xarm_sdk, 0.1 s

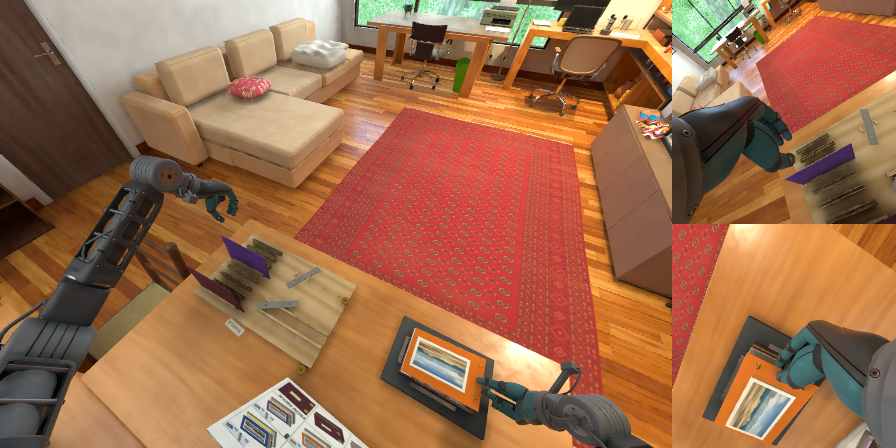R 485 -275 66, 24 82 -51, -11 -50 -86, 0, tips 15 40 124, 24 53 126, 6 53 125, -11 43 55. L 593 511 283, -6 -1 -100, -99 14 6, 20, tips 15 -29 124, 24 -64 125, 6 -64 125, -10 -40 66. Base. Camera 233 28 817, 62 24 -75, 36 -93 0
right.set_servo_cartesian([484.6, -274.8, 65.7, -120.8, -2.0, -15.3])
right.set_gripper_position(0)
right.move_thumb(14.9, 40.4, 123.8)
right.move_index(24.3, 53.2, 125.8)
right.move_middle(5.6, 53.3, 125.4)
right.move_ring(-10.7, 42.8, 55.3)
left.set_servo_cartesian([592.6, 511.1, 283.0, 176.6, -1.0, -97.9])
left.set_gripper_position(178)
left.move_thumb(15.1, -29.0, 124.2)
left.move_index(24.0, -64.1, 125.4)
left.move_middle(6.2, -64.0, 124.8)
left.move_ring(-9.8, -40.4, 65.6)
base.move(0.0, 0.0, 0.0)

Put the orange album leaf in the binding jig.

right.set_servo_cartesian([484.8, -275.1, 66.0, -121.0, -2.2, -15.3])
right.set_gripper_position(15)
right.move_thumb(14.9, 37.4, 123.8)
right.move_index(24.3, 56.2, 125.8)
right.move_middle(5.6, 56.3, 125.4)
right.move_ring(-10.2, 42.4, 55.5)
left.set_servo_cartesian([592.4, 510.8, 283.1, 176.6, -1.0, -97.9])
left.set_gripper_position(174)
left.move_thumb(15.1, -28.8, 124.2)
left.move_index(24.0, -64.5, 125.3)
left.move_middle(6.2, -64.4, 124.9)
left.move_ring(-9.8, -40.5, 65.0)
